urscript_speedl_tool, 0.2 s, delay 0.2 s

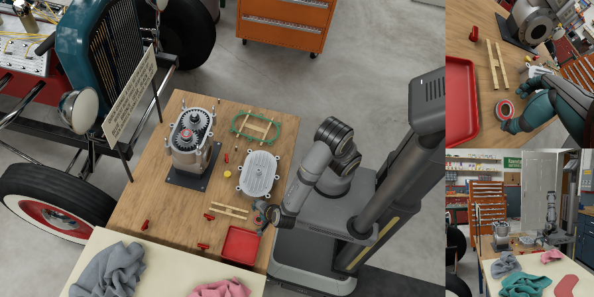R 146 1265 560, 0 100 0, -40 0 92, 53, tips 13 6 105, 20 72 105, 6 72 105. Base. Camera 2028, 1 83 56, 100 -1 0

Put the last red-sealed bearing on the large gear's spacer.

speedl(in_tool([0.002, 0.001, 0.057, -0.03, -0.02, 0.00]), a=5)
rq_move(87)
set_thumb([0.000, 0.000, 0.000])
set_index([0.000, 0.000, 0.000])
set_middle([0.000, 0.000, 0.000])
set_base([0.000, 0.000, 0.00])
